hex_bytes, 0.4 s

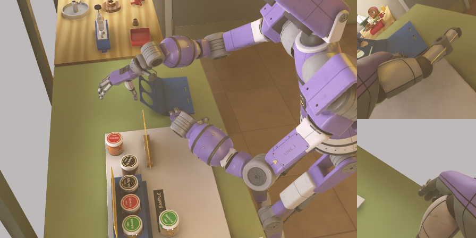R -220 965 1041, -18 98 -3, -98 -18 -12, 96, tips 15 -17 121, 21 110 122, 4 110 123, -12 111 120. L 18 1090 973, -4 99 11, 13 12 -98, 72, tips 109 -60 58, 25 -139 102, 4 -154 101, -16 -140 103. Base. Camera 1069, 0 72 69, 100 -1 0

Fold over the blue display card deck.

7F05CA7289B37FE7FE000800800800800800800800800800800800800800800800800800800680800800800800800800800800800800800800800800800
